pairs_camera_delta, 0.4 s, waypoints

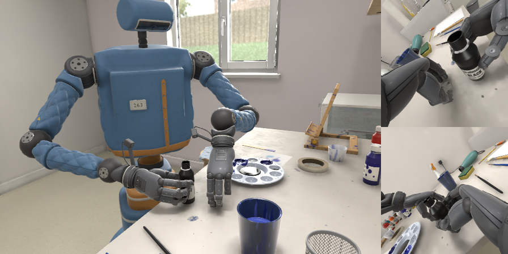R -17 154 721, 93 10 35, 32 24 -92, 36, tips 17 18 124, 26 70 125, 6 71 125, -15 69 121. L 71 193 715, 4 96 27, 16 -28 95, 39, tips 17 -19 124, 26 -74 125, 6 -75 124, -13 -40 67. Camera 404, -4 -96 -27

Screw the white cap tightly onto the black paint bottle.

R: position x=+0 y=+0 z=+0 grip=-15 thumb thumb_x=+3 thumb_y=+29 thumb_z=-7 index index_x=-1 index_y=-18 index_z=-5 middle middle_x=+0 middle_y=-9 middle_z=-3 ring ring_x=+0 ring_y=-3 ring_z=-1 | L: position x=+0 y=+7 z=+2 grip=-14 thumb thumb_x=+0 thumb_y=-6 thumb_z=+0 index index_x=-1 index_y=+8 index_z=+0 middle middle_x=+0 middle_y=+8 middle_z=+0 ring ring_x=+0 ring_y=+0 ring_z=+0
